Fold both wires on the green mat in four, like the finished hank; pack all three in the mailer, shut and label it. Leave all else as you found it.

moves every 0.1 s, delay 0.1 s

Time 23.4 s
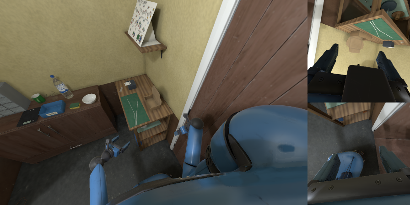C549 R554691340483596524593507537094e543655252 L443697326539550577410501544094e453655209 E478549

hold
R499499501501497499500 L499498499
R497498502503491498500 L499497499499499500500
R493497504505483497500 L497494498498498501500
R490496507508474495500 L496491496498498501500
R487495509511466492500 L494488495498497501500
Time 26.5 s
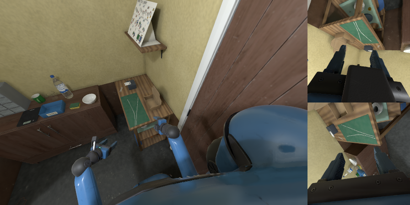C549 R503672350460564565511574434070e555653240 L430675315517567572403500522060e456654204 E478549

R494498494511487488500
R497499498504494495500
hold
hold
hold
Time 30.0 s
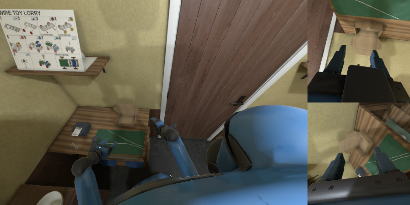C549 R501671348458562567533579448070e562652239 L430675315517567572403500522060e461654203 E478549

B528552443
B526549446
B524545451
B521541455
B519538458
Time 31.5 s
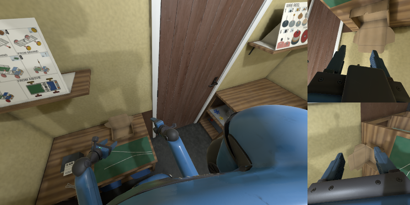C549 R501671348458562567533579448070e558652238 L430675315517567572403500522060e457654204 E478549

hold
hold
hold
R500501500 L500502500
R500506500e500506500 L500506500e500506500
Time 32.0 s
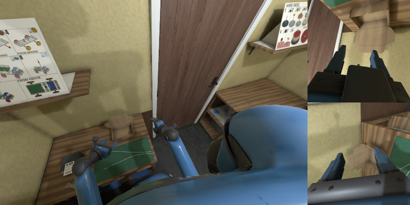C549 R501671348458562567533579448070e558652238 L430675315517567572403500522060e457654204 E478549

R501513500e500514500 L501512500e500514500
R501519500e500519500 L501519500e500519500
R500524500e501520499 L500524500e501520499
R499524500e501520499 L499524500e501520499
R499521500e500520500 L499520500e500520500
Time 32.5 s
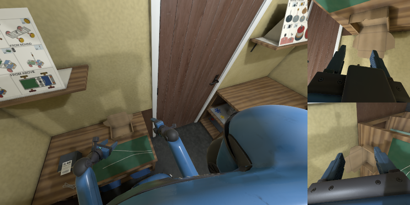C549 R501673348458562567533579448070e558651238 L430677315517567572403500522060e456652204 E478549

R500519500e500520500 L500519500e500520500
R500520500e500520500 L500520500e500520500
R500520500e500520500 L501521500e500520500
R500519500e500520500 L500520500e500520500
R500518500e500520500 L500518499e500520500
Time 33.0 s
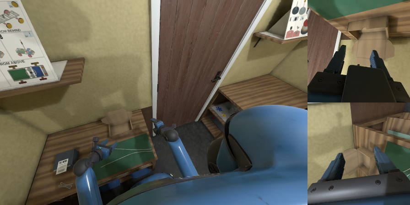C549 R501673348458562567533579448070e558651238 L430677315517567572403500522060e456652204 E478549

R500519500e500520500 L500519500e500520500
R500519500e500520500 L500520500e500520500
R500519500e500520500 L500519500e500520500
R500515500e500520501 L500515500e500520501
R500509500e499516501 L500509500e499516501
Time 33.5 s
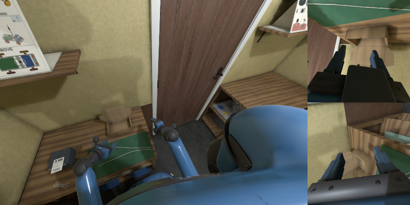C549 R501673348458562567533579448070e558651238 L430677315517567572403500522060e457652204 E478549

hold
hold
hold
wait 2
E505501
E526505
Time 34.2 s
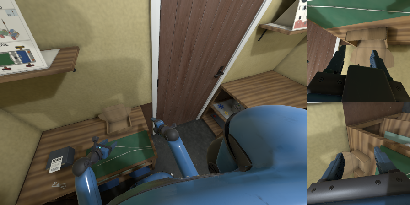C549 R501671348458562567533579448070e558652238 L429675315517567572403500522060e456654204 E478549

E558511
E589518
E607521
E606521
E586517
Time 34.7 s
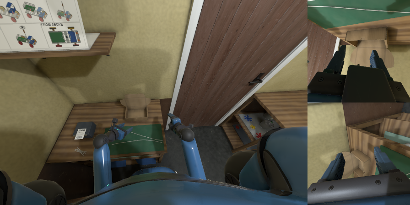C553 R538670343482562577515579440070e557651220 L460674334539567563415500552060e450652220 E497553

E552510
hold
hold
hold
hold
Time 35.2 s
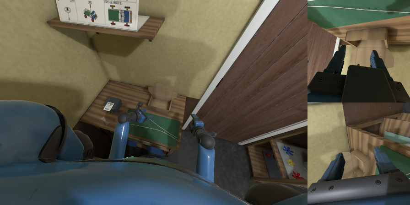C556 R569669328505562578496579438070e551650205 L492673343556567549434500575060e449651237 E514556

hold
hold
L502503498502505505470
L504506497505511512500
L506511495509519519500
L508515494512526526500
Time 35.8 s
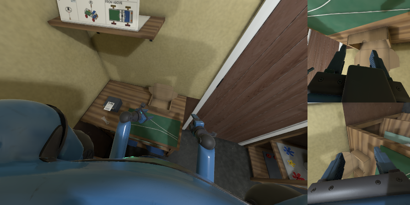C556 R569669328505562578496579438070e551650205 L494675342553571546444488582050e448652238 E514556

L509518493513531529500
L509519492512535530500
L508520492510537530500
L507520493508537528500
L506518495505533523500
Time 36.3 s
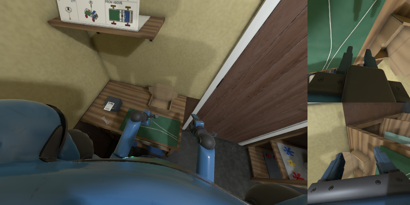C556 R569669328505562578496579438070e551650205 L498686338534587535520457588030e446653245 E514556

L504514496503527518500
L503508497502517512500
R500500499 L502503498501508505500
L500501499500503501500
hold
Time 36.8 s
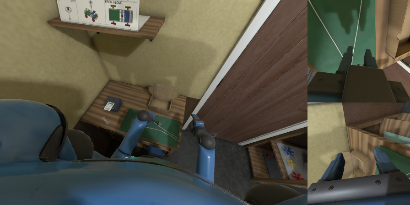C556 R569669328505562578496579438070e551650205 L500691336524593529559462571030e447654251 E514556

hold
hold
L501504501497500502492
L502508502494500505500
L503514503490500509500
L503520504487500511500
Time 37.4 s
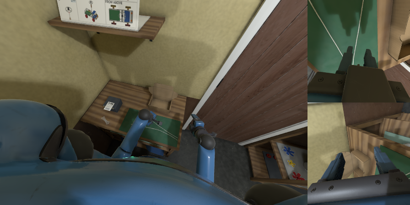C556 R569669328505562579496579438070e551650205 L501693337521595525560468573025e449654254 E514556

L503521504486500512500
L503520504486500511500
L502517502490500508500
L501513500495500504500
L500508500
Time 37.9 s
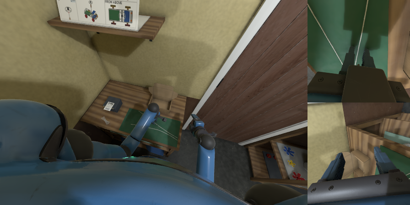C556 R569669328505562578496579438070e551650205 L502703338502600503564496577022e459653270 E514556

L500505500500500500500
L500504500
hold
L499504500500500500478
hold
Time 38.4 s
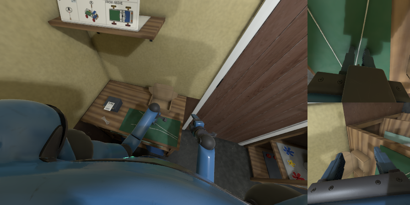C556 R569669328505562579496579439070e551650205 L502706339500600500564500577022e460653272 E514556

hold
hold
hold
hold
hold
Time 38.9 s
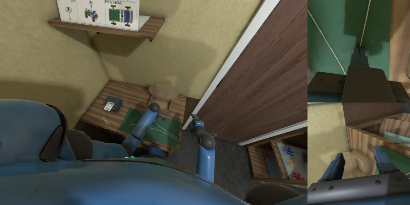C556 R569669328505562578496579438070e551650205 L502706339500600500564500577001e460653271 E514556

hold
L499502499
R499500501 L499498499
R496499500501500500500 L499491500501497500500
R491498499503501500490 L501483502503494500500
R484499498505501499500 L501476503505490499500
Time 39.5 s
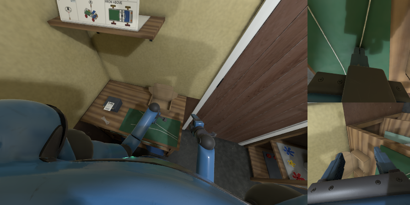C556 R569669328505562579496579439070e551649204 L502705338500600500563500577001e459653271 E514556

R479499498507502499500 L501472504507486498500
R476501497509502499500 L502471504507483497500
R475502498509502499500 L503470505508483497500
R474503498509501500500 L503470507508483497500
R474505498509501500500 L502471507507483496500
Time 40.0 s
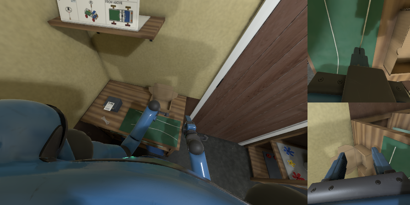C556 R557669327510550586496587450060e560647197 L503689341502599514539487591001e459653269 E514556

R475507498509502499500 L502475506506485496500
R476508498509502499500 L502480505505488497500
R479507498509501500500 L501488503504492498500
R484505499507501500500 L501494502
R490503499504501500500 L501498501501499500500
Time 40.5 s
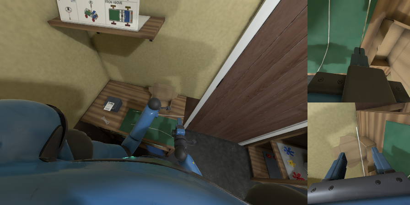C556 R544673325512535593496594466060e573646200 L504677344503597525514475596001e460653269 E514556

hold
R499501500
hold
hold
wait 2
R501501504
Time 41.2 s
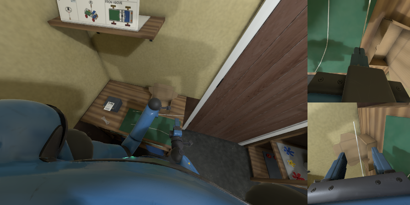C556 R541674325513531594495595469060e575647202 L504677344503597526513474596001e460653270 E514556

R502502509501500500464
R502504516
R502505522500500501500
R503506526
R504507526
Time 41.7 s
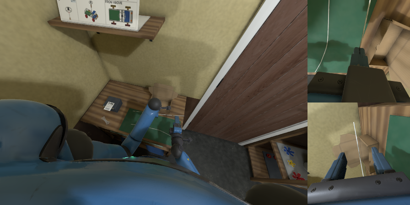C556 R542675331513530594495595470060e570649206 L504677344503597526513474596001e460653270 E514556

R503506521500500501500
R502504515
R501502507
R500501501500501500500
hold
